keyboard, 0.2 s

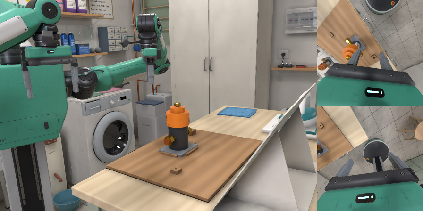R -296 121 746, 0 100 0, -84 0 -55, 110. L -38 145 1046, 0 100 -1, -13 1 99, 57. Camera 413, -1 23 97, 100 5 0

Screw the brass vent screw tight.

esc
